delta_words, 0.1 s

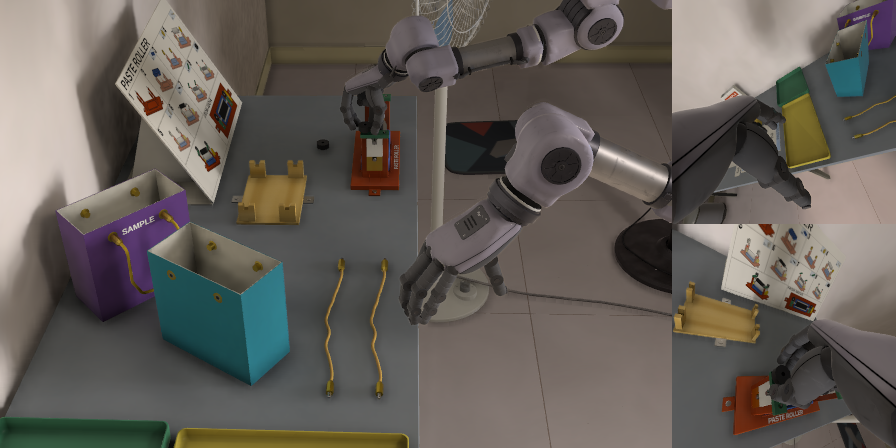R 26 911 1643, 1 100 0, -81 1 58, 31, tips 15 24 124, 23 70 125, 5 70 125, -11 40 65, -27 38 59. L 122 754 924, 0 100 0, 98 0 19, 96, tips 15 12 123, 26 -105 124, 5 -106 125, -16 -106 122, -40 -102 103. Base. Camera 1041, -2 57 82, 100 3 0

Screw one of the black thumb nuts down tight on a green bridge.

R near 1 ccw 26 open 1t499500500i500500500m500500500r500500500l500500501 L right 0 tipaway 0 B500500500
